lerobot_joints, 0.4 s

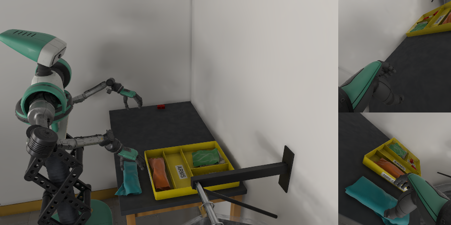R joints 34 89 -63 130 30 -44 67, 386 -303 79, 2 1 -100, 100 1 2, 80, tips 15 0 125, 21 94 126, 4 94 126, -13 95 122, -27 95 107. L joints -3 26 11 120 45 -67 -17, 461 272 122, 22 -9 -97, -90 37 -23, 66, tips 15 -6 124, 21 -88 125, 4 -88 125, -12 -88 122, -27 -90 109. Torso joints 346. Base. Camera 326 -1619 1069, 17 87 -47, 98 -20 -3
{"right_j1.pos": 33.8, "right_j2.pos": 89.1, "right_j3.pos": -63.2, "right_j4.pos": 129.9, "right_j5.pos": 29.7, "right_j6.pos": -44.0, "right_j7.pos": 67.4, "right_grip.pos": 83, "right_thumb_x.pos": 14.9, "right_thumb_y.pos": -0.4, "right_thumb_z.pos": 124.6, "right_index_x.pos": 20.9, "right_index_y.pos": 94.1, "right_index_z.pos": 125.7, "right_middle_x.pos": 3.6, "right_middle_y.pos": 94.3, "right_middle_z.pos": 125.6, "right_ring_x.pos": -12.7, "right_ring_y.pos": 94.8, "right_ring_z.pos": 121.5, "right_little_x.pos": -27.4, "right_little_y.pos": 95.0, "right_little_z.pos": 107.0, "left_j1.pos": -3.3, "left_j2.pos": 25.9, "left_j3.pos": 10.5, "left_j4.pos": 119.9, "left_j5.pos": 44.6, "left_j6.pos": -67.4, "left_j7.pos": -17.4, "left_grip.pos": 69, "left_thumb_x.pos": 14.9, "left_thumb_y.pos": -6.2, "left_thumb_z.pos": 124.4, "left_index_x.pos": 21.2, "left_index_y.pos": -87.5, "left_index_z.pos": 125.2, "left_middle_x.pos": 3.8, "left_middle_y.pos": -87.7, "left_middle_z.pos": 125.0, "left_ring_x.pos": -12.5, "left_ring_y.pos": -87.9, "left_ring_z.pos": 121.7, "left_little_x.pos": -27.4, "left_little_y.pos": -89.9, "left_little_z.pos": 109.0, "t1.pos": 346.2, "forward.pos": 0.0, "left.pos": 0.0, "turn_left.pos": 0.0}

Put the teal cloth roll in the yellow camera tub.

{"right_j1.pos": 33.3, "right_j2.pos": 90.2, "right_j3.pos": -63.5, "right_j4.pos": 131.2, "right_j5.pos": 30.8, "right_j6.pos": -44.7, "right_j7.pos": 67.6, "right_grip.pos": 83, "right_thumb_x.pos": 14.9, "right_thumb_y.pos": -0.4, "right_thumb_z.pos": 124.6, "right_index_x.pos": 20.9, "right_index_y.pos": 94.4, "right_index_z.pos": 125.7, "right_middle_x.pos": 3.7, "right_middle_y.pos": 94.5, "right_middle_z.pos": 125.6, "right_ring_x.pos": -12.6, "right_ring_y.pos": 95.1, "right_ring_z.pos": 121.5, "right_little_x.pos": -27.9, "right_little_y.pos": 96.1, "right_little_z.pos": 106.7, "left_j1.pos": -3.4, "left_j2.pos": 25.9, "left_j3.pos": 10.6, "left_j4.pos": 120.0, "left_j5.pos": 44.6, "left_j6.pos": -67.4, "left_j7.pos": -17.4, "left_grip.pos": 69, "left_thumb_x.pos": 14.9, "left_thumb_y.pos": -5.9, "left_thumb_z.pos": 124.4, "left_index_x.pos": 21.3, "left_index_y.pos": -87.4, "left_index_z.pos": 125.1, "left_middle_x.pos": 3.8, "left_middle_y.pos": -87.7, "left_middle_z.pos": 124.9, "left_ring_x.pos": -12.5, "left_ring_y.pos": -88.0, "left_ring_z.pos": 121.7, "left_little_x.pos": -27.4, "left_little_y.pos": -89.9, "left_little_z.pos": 109.0, "t1.pos": 346.2, "forward.pos": 0.1, "left.pos": 0.0, "turn_left.pos": 0.0}
